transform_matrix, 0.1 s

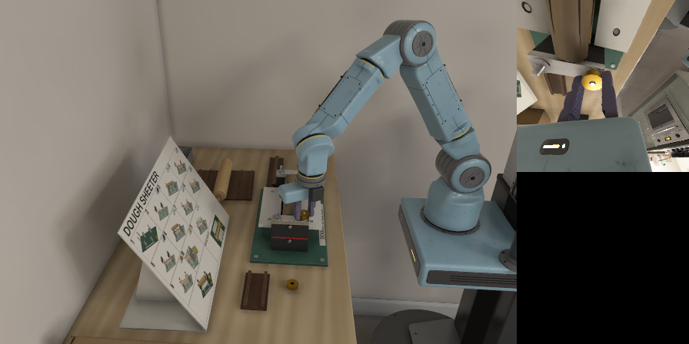R 482 185 125, 0 -1 -100, -90 -43 0, 27. Base. Camera 521 1126 783, 8 -86 -50, -100 -9 -1
matrix: 0.434 -0.901 0.000 0.482 -0.901 -0.434 -0.006 0.185 0.005 0.002 -1.000 0.125; gripper: 0.027
base: 0.000 0.000 0.000

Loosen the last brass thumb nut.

matrix: 0.790 -0.613 -0.002 0.486 -0.613 -0.790 -0.012 0.177 0.006 0.011 -1.000 0.123; gripper: 0.019
